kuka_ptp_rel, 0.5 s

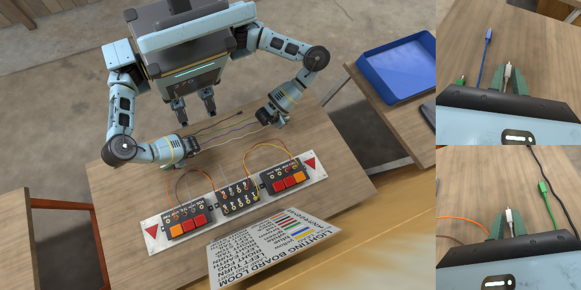R joints 116 23 -134 115 81 -100 5, 364 -289 875, -2 -77 -64, -100 2 0, 20. L joints 116 44 -136 119 61 -101 -10, 378 401 875, 3 76 -64, 100 -3 1, 20. Torso joints 460. Base. Camera 689 -137 1885, -30 13 -95, 40 91 0

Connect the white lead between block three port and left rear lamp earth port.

R: PTP_REL {A1 0.24, A2 0.19, A3 0.13, A4 0.19, A5 0.14, A6 -0.10, A7 -0.08}
R: GRIP(0.0)
L: PTP_REL {A1 0.28, A2 0.12, A3 0.12, A4 0.16, A5 0.13, A6 -0.15, A7 -0.07}
L: GRIP(0.0)
